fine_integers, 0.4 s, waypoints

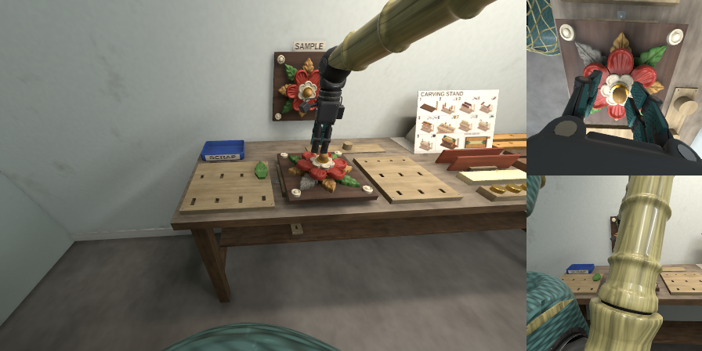R 716 4 126, -1 0 -100, 99 11 -1, 50. Camera 133 25 404, 76 24 -60, 30 -96 0
71551,372,12566,-20880,-23391,114,5041

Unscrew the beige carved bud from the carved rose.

74120,-1706,12252,-22400,-22103,96,4989
